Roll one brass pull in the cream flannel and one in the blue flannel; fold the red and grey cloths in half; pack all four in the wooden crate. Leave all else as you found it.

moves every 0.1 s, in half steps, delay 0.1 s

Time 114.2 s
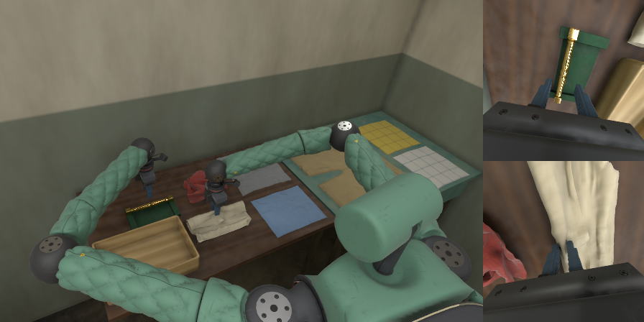C538 R491764492504600493548492413015e610671509 L422746497500600500548500412044e399685372

R502506501474500486500
R502506500
hold
hold
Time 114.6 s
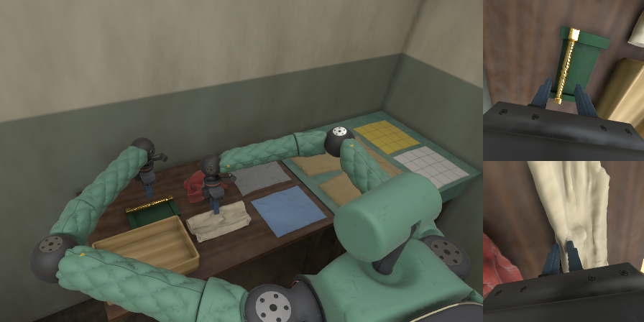C538 R491764492512597478547475415015e607678509 L422746497500600500548500412044e399685372

R504496499500500500500
hold
R501498498
hold
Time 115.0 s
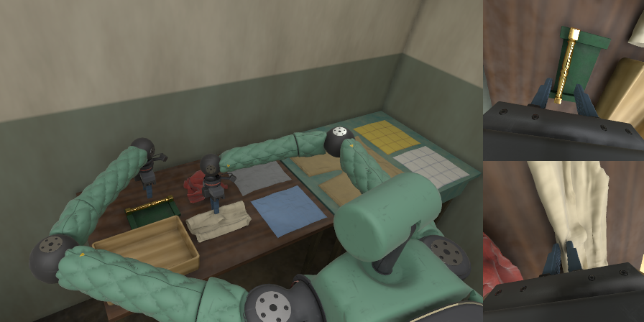C538 R491764492512597477547474415014e607678509 L421746497500600500548500412044e399685372

hold
hold
R504498499500500500516
hold
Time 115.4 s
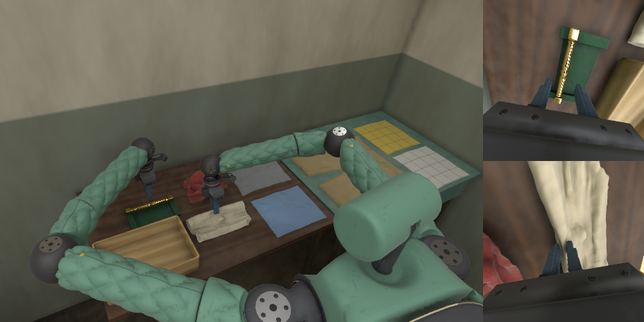C538 R491764492512597478547475415014e607678509 L422746497500600500548500412044e399685372

hold
hold
hold
hold
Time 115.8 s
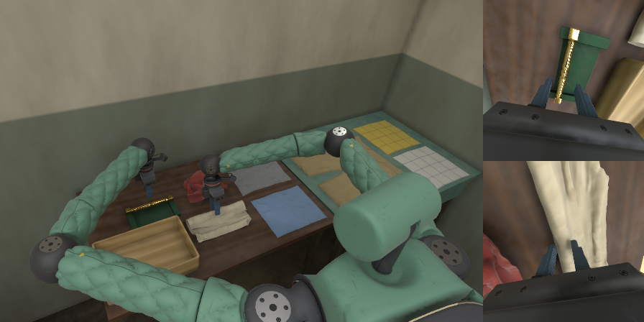C538 R491764492512597477547474415030e607678509 L422746497500600500548500412044e399685372

hold
R503492497500500500508
R503486497500500500516
R505484495498500499500
R505484495
hold
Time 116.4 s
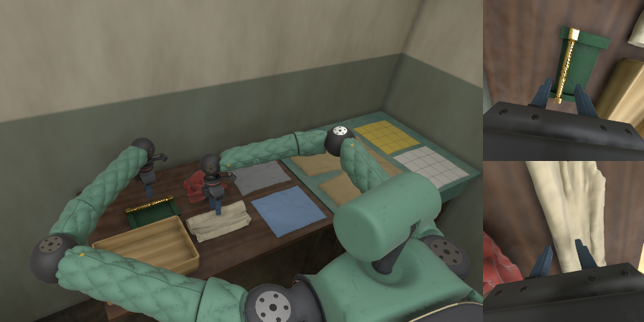C538 R491763492513596477546474415046e607677509 L422746497500600500548500412044e399685372

hold
hold
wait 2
R504504499
R503510497
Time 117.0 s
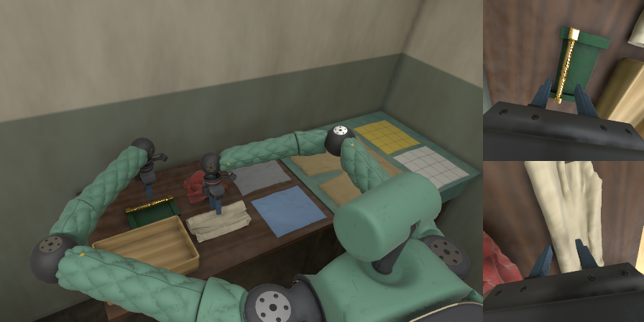C538 R491762491513596476546473416046e608677509 L422746497500600500548500412044e399685372

R503516497
R503514497502500500497
R503516497
R501514498502500501486
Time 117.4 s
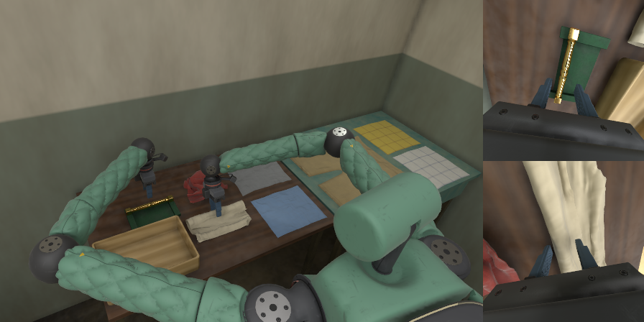C538 R491765491513596477546473415043e607679509 L422746497500600500548500412044e399685372

R502512500500500502500
R502506501500500500486
R500502502500500500500
hold
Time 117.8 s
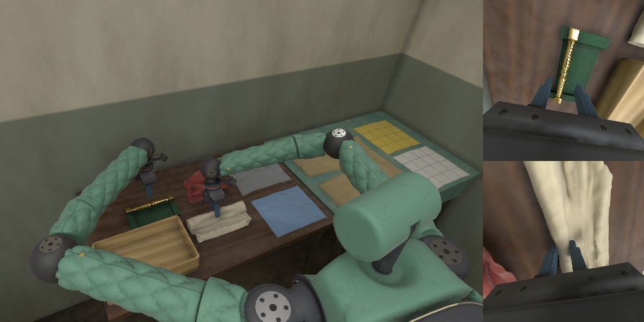C538 R491768491513597477546474415024e607680509 L422746497500600500548500412044e399685372

hold
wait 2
R502496500
R502492500502500501500
R504490499512500507500
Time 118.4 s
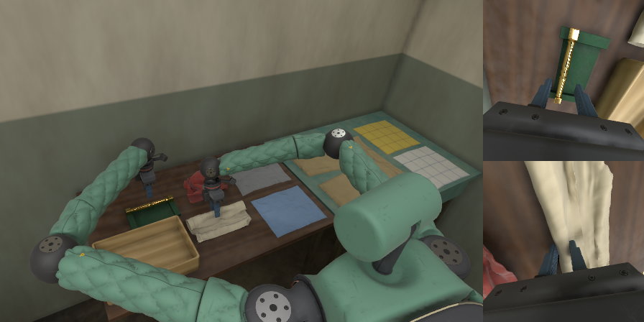C538 R491768492513597477546474415024e607680509 L422746497500600500548500412044e399685372

R503490497524500515500
R503490497531500519500
R503490495533500519500
R503492497531500517500e501470498
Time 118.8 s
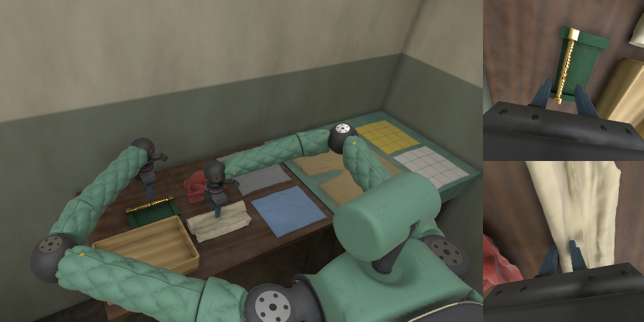C538 R491767491503600495548494413024e610674509 L422746497500600500548500412044e399685372

R503494497531500517500e499468496
R503494497531500517500 L502498500
R503494497531500517500
R503494497531500517500
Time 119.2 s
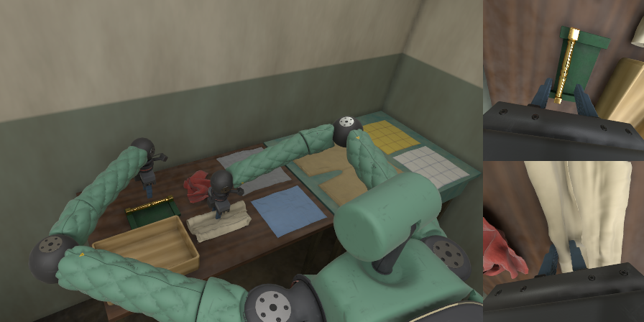C538 R491767491489597520547523415024e611665508 L421746497500600500548500412044e399685372

R505496497531500519500
R505496497531500519500
R503496497531500517500
R501498498519500510500e480500495
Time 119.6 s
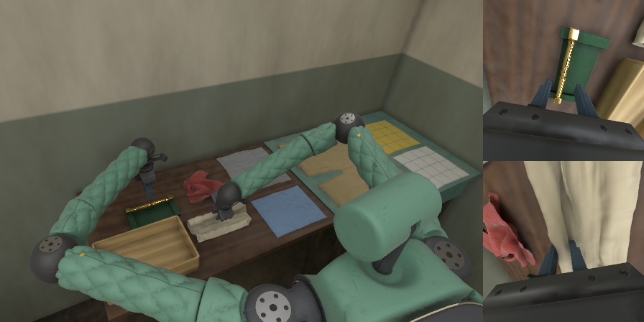C538 R492766491478589539543545422024e611662508 L422746497500600500548500412044e399685372

hold
hold
hold
hold
R503498497500500500510
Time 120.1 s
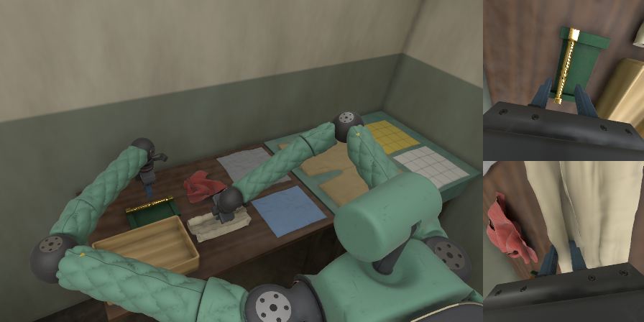C538 R492766490476587544542550424024e610660507 L422746497500600500548500412044e399685372

R503500495500500500504
hold
hold
R503504497500500500497
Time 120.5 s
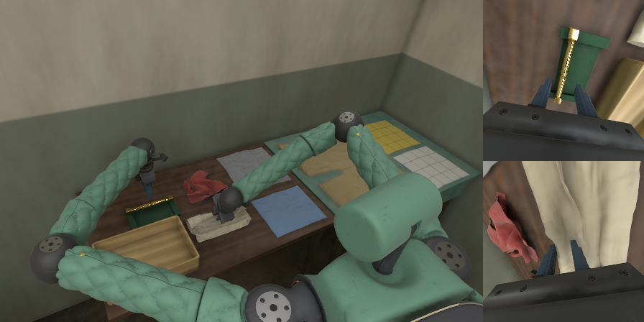C538 R492766490476586544542550424029e610660507 L422746497500600500548500412044e399685372

hold
hold
hold
hold
R507500494500500500506
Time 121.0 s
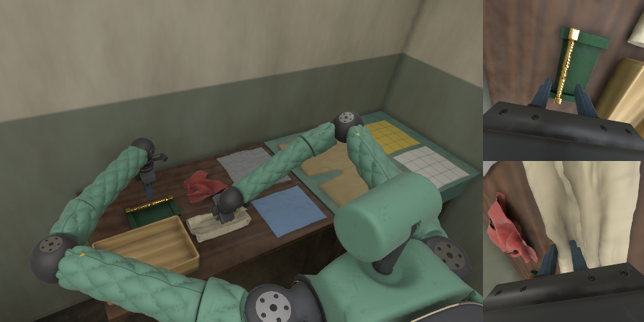C538 R492766490476586544542551424025e610660507 L422746497500600500548500412044e399685372

R510498489500500500511
R511496485495500497500
R511496485493500496515
R511498485486500493500
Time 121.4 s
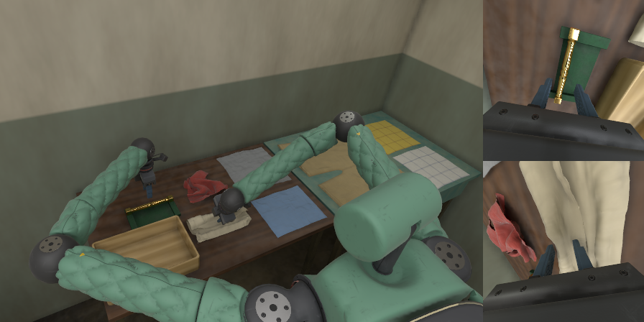C538 R493765488476587543542549424040e610659507 L422746497500600500548500412044e399685372

R511498485481500490500
R508496490
R503496495495500497500
hold
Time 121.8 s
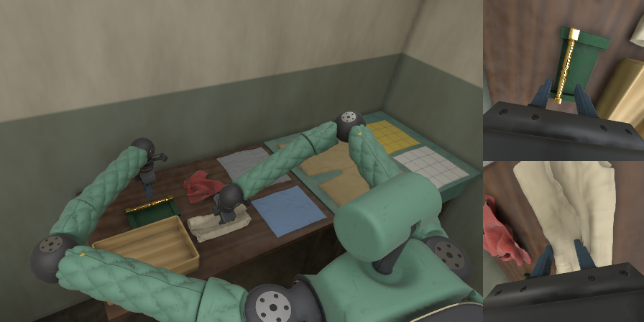C538 R494765486480592535544540420042e612660507 L422746497500600500548500412044e399685372

hold
hold
R501490504488500493505
R499482511476500485511
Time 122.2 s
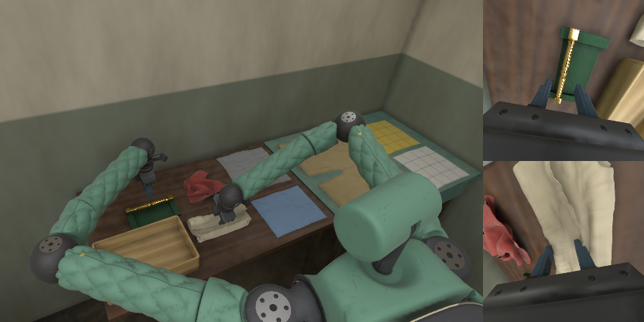C538 R494765486481592534544539419042e611660507 L422746497500600500548500412044e399685372

R497482511469500483500
R497488505470500485500
R499494502476500487500
R500500502484500492500
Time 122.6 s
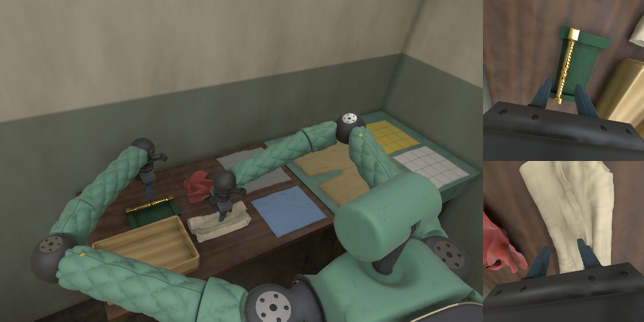C538 R493763488492599514547516414053e613662508 L422746497500600500548500412044e399685372

R502510500488500493500
R502514500488500495500e484528500
R501520498488500493500
R502524500488500495500
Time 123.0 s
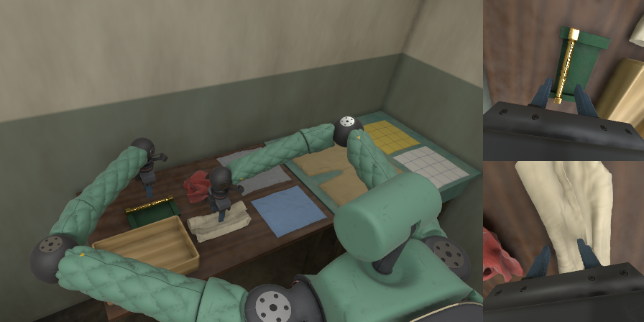C538 R493766488497600505548506413053e612666509 L422746497500600500548500412044e399685372

R503516497
R504506499498500499500
hold
R502496500500500500488
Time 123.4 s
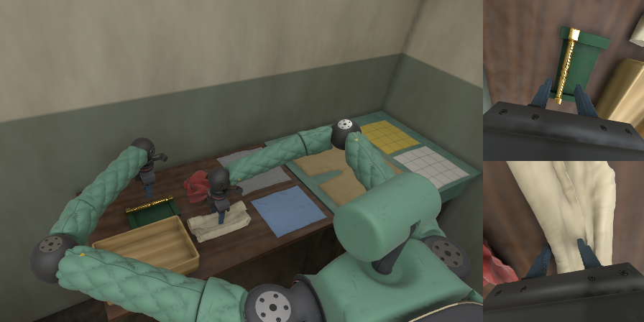C538 R493769488500600501548501412053e611669509 L422746497500600500548500412044e399685372

hold
hold
hold
R501498498500500500488
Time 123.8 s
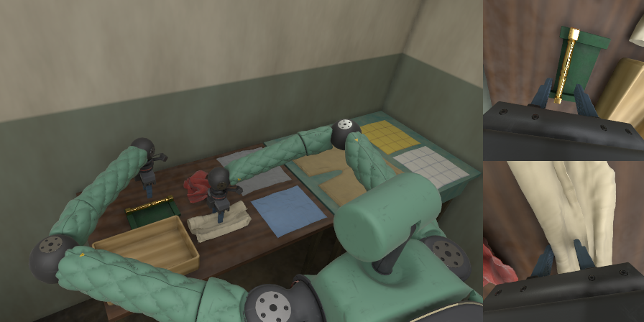C538 R493769488500600500548500412041e611669509 L422746497500600500548500412044e399685372

hold
hold
R502496500500500500490
R502496500500500500490
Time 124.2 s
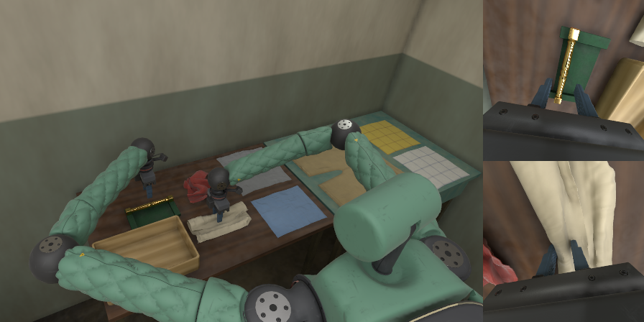C538 R493769488500600500548500412024e610669509 L422746497500600500548500412044e399685372

R504496499500500502490
R504496499500500502490
R502496500500500500490
hold
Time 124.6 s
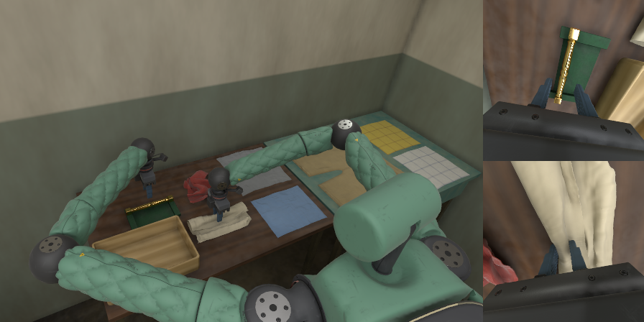C538 R493769488499600500548501412023e611669509 L422746497500600500548500412044e399685372

hold
hold
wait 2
R505474495
R506452492
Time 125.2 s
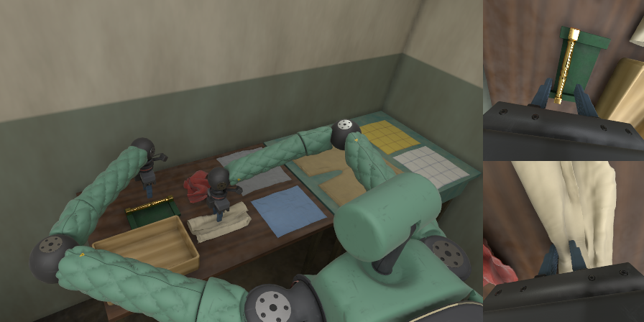C538 R493769488500600500548500412023e611669509 L422746497500600500548500412044e399685372

R508436490
R509434487
R510434483
R511438479
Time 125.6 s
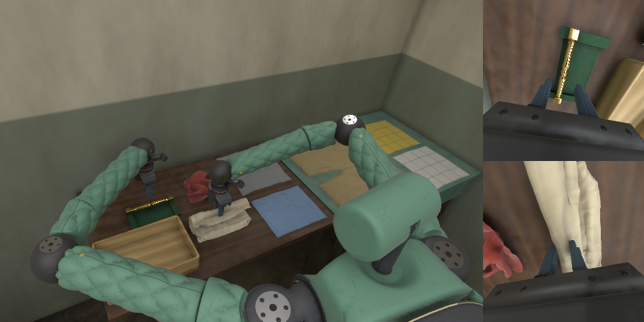C538 R494757486500600500548500412023e613664509 L422746497500600500548500412044e399685372

R515442476
R518442473e503472495
R521442468
R522444464
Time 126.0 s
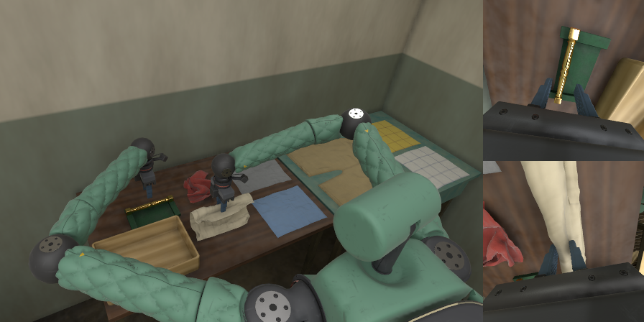C538 R497746481500600500548500412023e616657508 L421746497500600500548500412044e399685372

R525442459
R524448457
R518464471
R507484488
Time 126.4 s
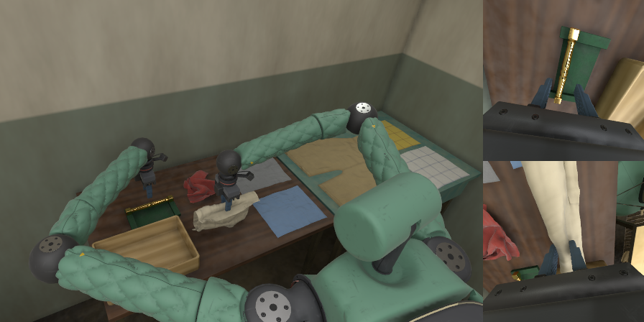C538 R501736473500600500548501412023e620649507 L422746497500600500548500412044e399685372

hold
hold
hold
hold
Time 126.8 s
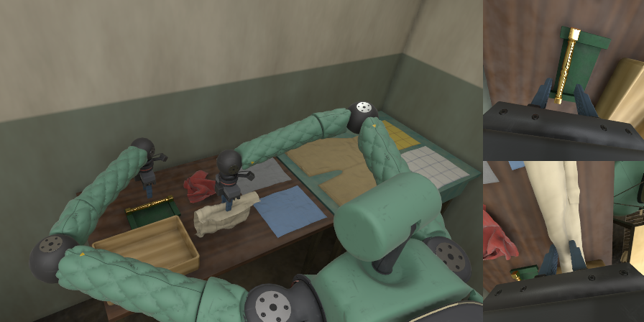C538 R501736473500600500548500412023e619649507 L421746497500600500548500412044e399685372

hold
hold
hold
hold
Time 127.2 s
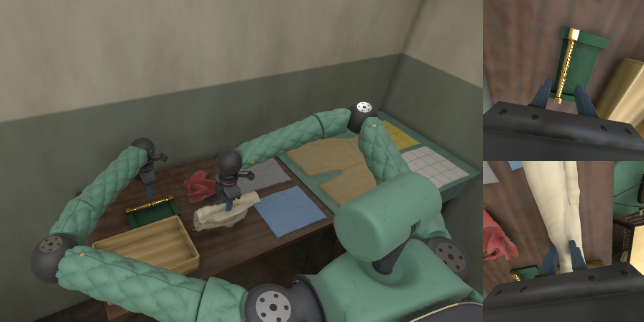C538 R501736473500600500548500412023e620649507 L422746497500600500548500412044e399685372

hold
hold
hold
hold
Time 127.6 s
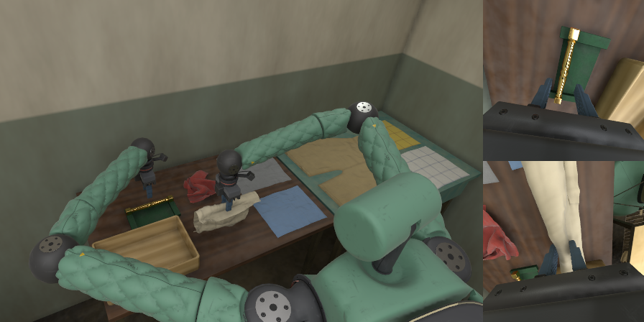C538 R501736473500600500548500412023e620649507 L422746497500600500548500412044e399685372

hold
hold
hold
hold
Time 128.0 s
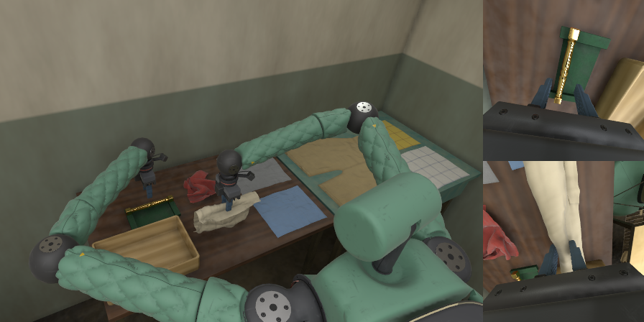C538 R501736473500600500548500412023e620649507 L422746497500600500548500412044e399685372

hold
hold
hold
hold
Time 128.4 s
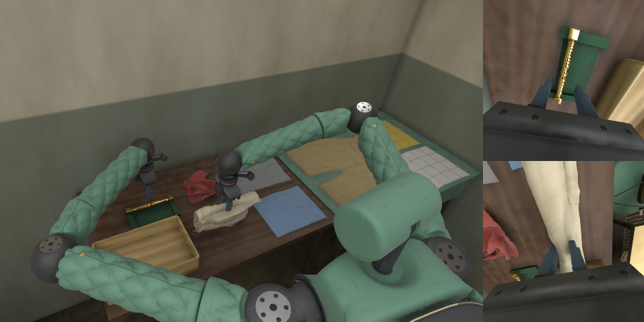C538 R501736473500600500548500412023e620649507 L422746497500600500548500412044e399685372

hold
hold
hold
hold
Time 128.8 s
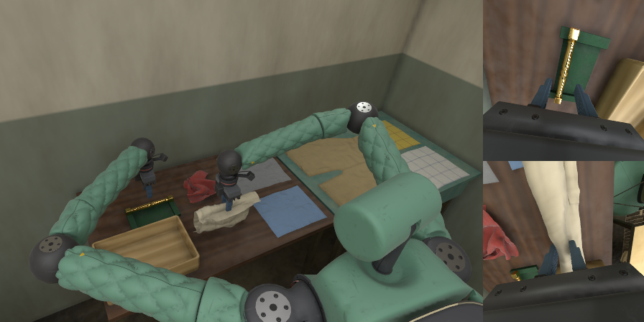C538 R501736473500600500548500412023e620649507 L422746497500600500548500412044e399685372

R522490464
R541486430
R551486413e505484497
R548488418e501486496
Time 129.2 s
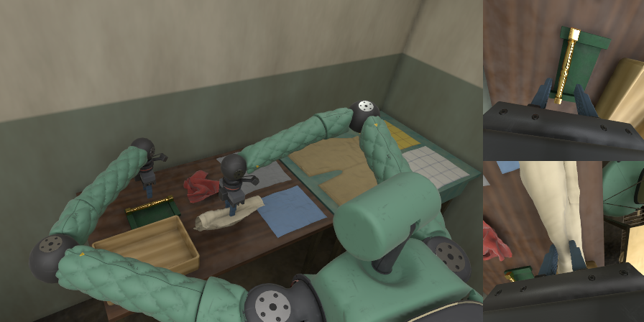C538 R506735464500600500548501412023e621648506 L422746497500600500548500412044e399685372

R544492421500500500500e497492497
R543494425e495496497
R539492433e493498498
R538494435e493496498
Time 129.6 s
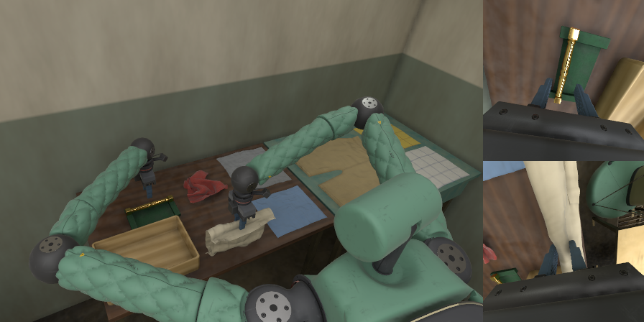C538 R515735449500600501548501413023e622644505 L421746497500600500548500412044e399685372

R536500438e489498497
R537506440
R535514440
R532522445
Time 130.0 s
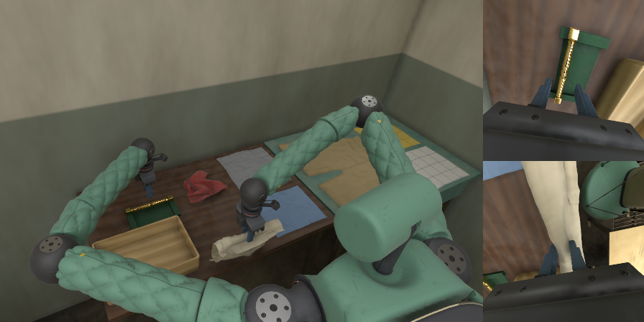C538 R522736436500600501548501412023e620642504 L422746497500600500548500412044e399685372

R526530456
R518536471
R511552485
R503562497e477544508
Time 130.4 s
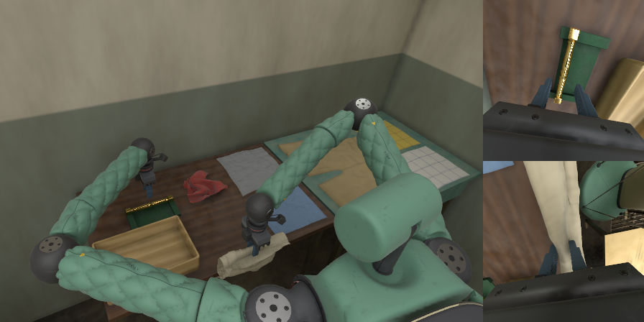C538 R526744428500600501548501413023e616645505 L422746497500600500548500412044e399685372

R501568504e477546506
R496562509
R492542518
R484520529
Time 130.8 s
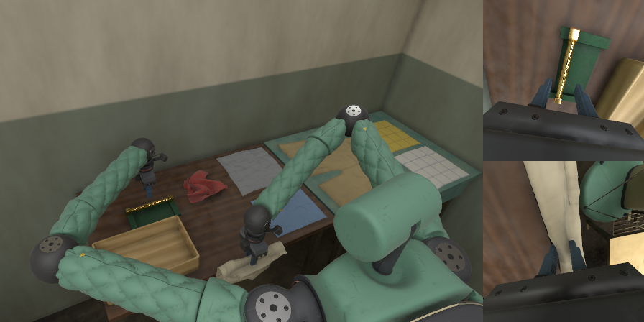C538 R525758430500600500548500413023e612652506 L421746497500600500548500412044e399685372

R478506545
R469502559
R467502566e510518506
R463500567e503514503
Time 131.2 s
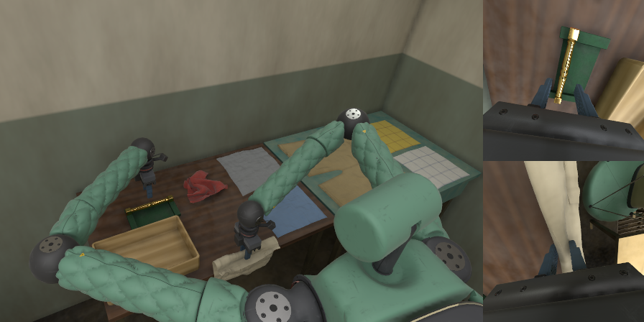C538 R520761440500600500548500412023e614656507 L422746497500600500548500412044e399685372

R464498564e500512502
R465496566e503516503
R465496568e499518502
R464496571e497520503
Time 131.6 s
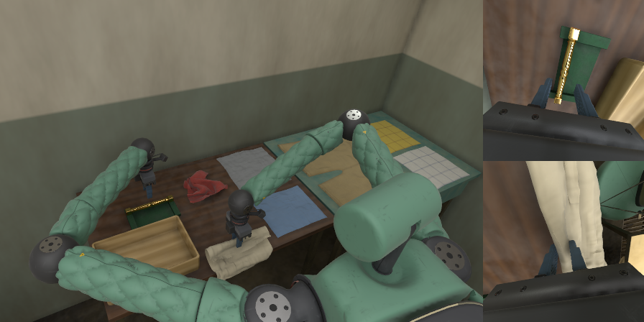C538 R512762454500600500548500413023e615658508 L421746497500600500548500412044e399685372

R463496569e492520502
R465496566e488522501
R469496557e488520501
R474498552e488518501
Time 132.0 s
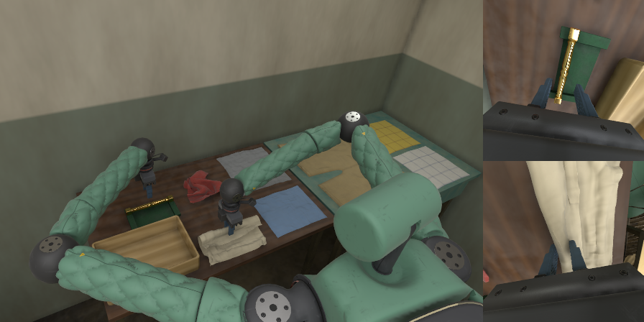C538 R504763468500600500548500412023e615660508 L422746497500600500548500412044e399685372

R478500545
R480502538
R483508531
R484512529
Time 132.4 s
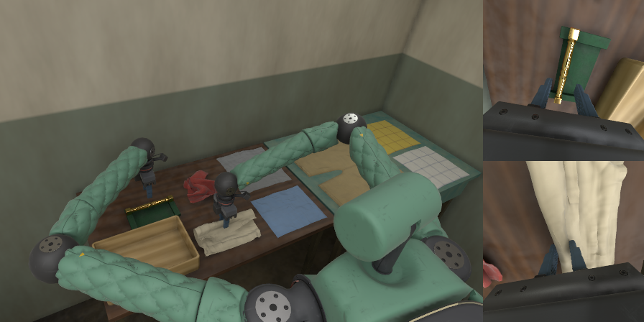C538 R499764477500600500548500412023e614662508 L422746497500600500548500412044e399685372

R487514524
R490514519
R496506509
R501498504
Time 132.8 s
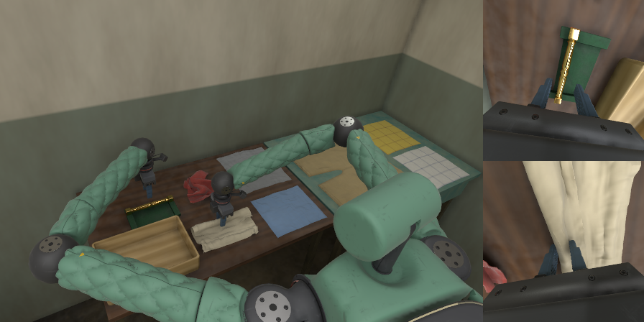C538 R497768482500600500548500413023e612666509 L421746497500600500548500412044e399685372

hold
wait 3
R501496498500500500511
hold
hold
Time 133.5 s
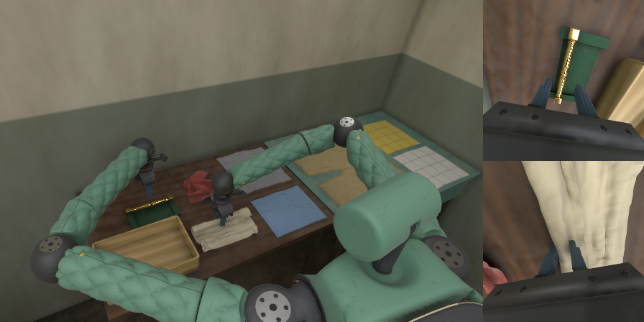C538 R497769482500600500548500412023e612666509 L421746497500600500548500412044e399685372

hold
hold
hold
hold
R502474500 L540494488
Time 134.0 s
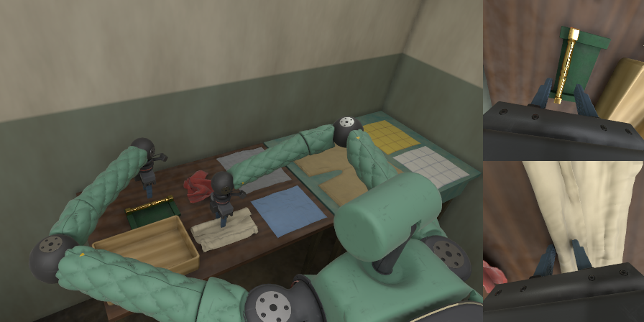C538 R497768482500600500548500412034e612666509 L422746497500600500548500412044e399685372

R502450500 L577490477500500500496
R504442499 L595490468
R507452496 L593490467500500500494
R521466493 L588494466e502502510
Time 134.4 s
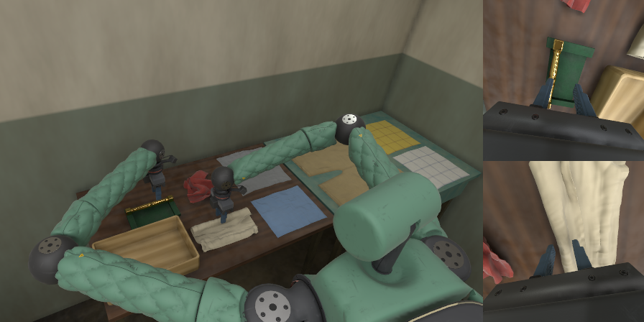C538 R497760482500600500548501412034e614661508 L436745492499600500548500412038e399686371

R539474490500500500497 L582496465e500500508
R567480486e545486506 L579496460e501500506
R584484479 L576496457500500500497
R585484477 L573496453
